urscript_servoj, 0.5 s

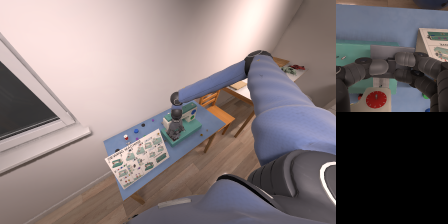R joints 92 45 -124 115 -60 -10 52, 606 -272 946, -4 0 -100, -25 97 1, 9, tips 0 -17 158, 15 14 160, -15 14 160. Torso joints 924. Base. Head -20 45. Camera 132 -37 1742, 66 -24 -71, -34 -94 0
servoj([1.6113, 0.7882, -2.1706, 2.0081, -1.0474, -0.1747, 0.9028])
rq_move(240)
set_thumb([0.000, -0.017, 0.158])
set_index([0.015, 0.014, 0.160])
set_middle([-0.015, 0.014, 0.160])
set_torso([0.924])
set_base([0.000, 0.000, 0.0000])
set_head([-0.3494, 0.7844])

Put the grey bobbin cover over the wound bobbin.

servoj([1.4542, 0.7419, -2.1563, 1.7784, -0.9434, -0.1897, 0.7094])
rq_move(255)
set_thumb([0.000, -0.014, 0.157])
set_index([0.015, 0.010, 0.159])
set_middle([-0.015, 0.011, 0.159])
set_torso([0.927])
set_base([0.000, 0.000, -0.0015])
